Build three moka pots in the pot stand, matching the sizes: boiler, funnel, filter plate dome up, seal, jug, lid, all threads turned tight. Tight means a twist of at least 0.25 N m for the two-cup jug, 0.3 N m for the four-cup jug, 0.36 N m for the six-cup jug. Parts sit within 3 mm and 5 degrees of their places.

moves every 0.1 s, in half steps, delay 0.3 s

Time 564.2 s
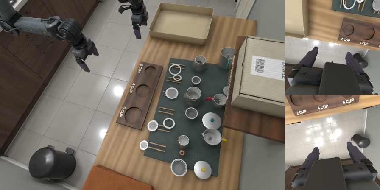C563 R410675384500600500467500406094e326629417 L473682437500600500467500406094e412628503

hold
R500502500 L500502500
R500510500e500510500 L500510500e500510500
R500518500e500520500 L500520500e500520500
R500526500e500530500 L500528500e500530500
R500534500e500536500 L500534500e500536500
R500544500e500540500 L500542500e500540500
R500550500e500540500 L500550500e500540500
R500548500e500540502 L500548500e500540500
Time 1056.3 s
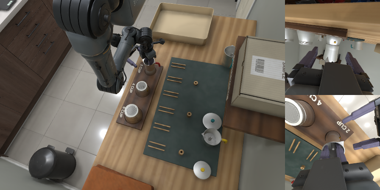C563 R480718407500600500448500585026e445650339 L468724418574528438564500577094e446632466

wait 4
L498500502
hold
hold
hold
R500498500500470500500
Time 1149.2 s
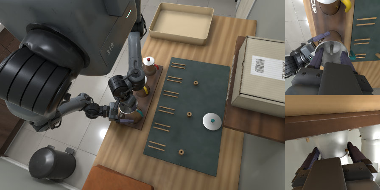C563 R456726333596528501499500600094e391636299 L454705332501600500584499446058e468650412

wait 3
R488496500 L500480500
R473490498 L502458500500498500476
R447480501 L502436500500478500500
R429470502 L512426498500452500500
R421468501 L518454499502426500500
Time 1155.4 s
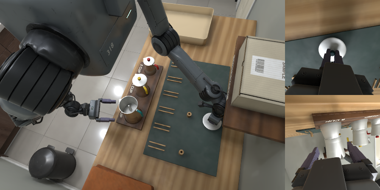C563 R433716332596527501499500600094e380627302 L560734319500600500439500421016e502644379

L391440514
L387444513
L382446512
L382448512
L384450511
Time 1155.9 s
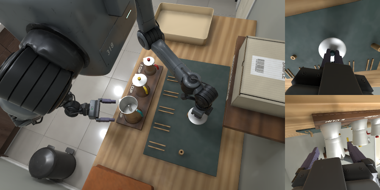C563 R432716333596527501499500600094e380627302 L537718323501600500439500421016e485650396

L384450511
L384448511
L384448511
L384450511
L384450511
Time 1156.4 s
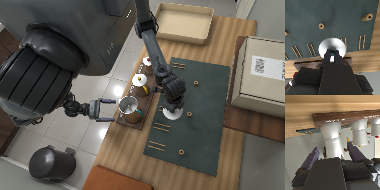C563 R432716333596527501499500600094e380627302 L502702326501600500438500421016e483650415

L384454511
L384468511
L390484510
L422508507
L462528502
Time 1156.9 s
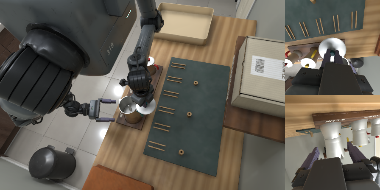C563 R432716333596527501499500600094e380627302 L473689329501600500439500421016e490649416

L488524500
hold
hold
hold
hold
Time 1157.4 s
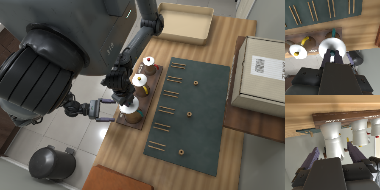C563 R432716333596527501499500600094e380627302 L456691331500600500439500421016e490650413

L500500500
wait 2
L491506508
L484512515502500500500
L488514512
L496514503
L500514500
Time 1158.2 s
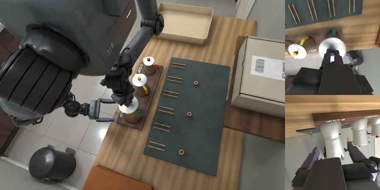C563 R432716332596527501499500600094e380627302 L455692332500600500439500421016e490650413

L500512500
L500510500
L500508500
hold
hold
